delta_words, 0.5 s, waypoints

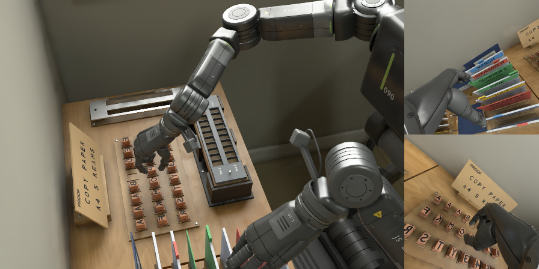R -123 940 710, 1 100 0, -97 1 -23, 14, tips 15 26 124, 15 67 125, 7 43 74, -10 40 66, -22 39 59. L 105 691 342, 0 100 0, 93 -1 37, 96, tips 15 12 123, 21 -106 124, 4 -106 125, -13 -107 122, -28 -104 102. Base. Camera 1015, 0 75 66, 100 -1 0

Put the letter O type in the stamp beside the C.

R left 2 down 49 near 1 tipaway 0 open 1t500500500i500500500m500500500r500500500l500500500 L away 1 B500500500
